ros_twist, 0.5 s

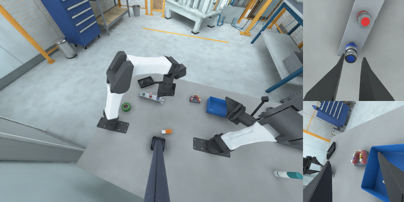R 316 -360 981, 70 67 -27, 35 -64 -69, 75. L 308 53 922, 0 0 -100, 100 3 0, 29. Camera -93 15 1481, 52 11 -85, 22 -98 0

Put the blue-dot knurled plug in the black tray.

right_twist: {linear: {x: 0.000, y: 0.000, z: 0.000}, angular: {x: 0.00, y: 0.00, z: 0.00}}
right_gripper: {position: 0.075}
left_twist: {linear: {x: -0.005, y: 0.008, z: 0.001}, angular: {x: 0.01, y: 0.03, z: -2.12}}
left_gripper: {position: 0.029}
